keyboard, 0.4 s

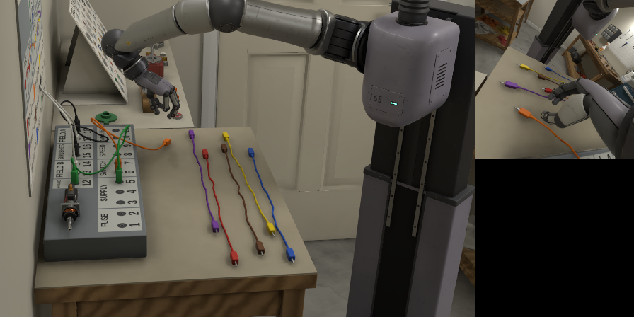R -145 722 1786, 9 98 16, 94 -3 -33, 23, tips 12 22 104, 20 57 105, 5 57 105, -8 34 55. Base. Camera 1700, 2 42 91, 100 -5 0

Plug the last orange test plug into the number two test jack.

> f32 w3 i1 q1 l1
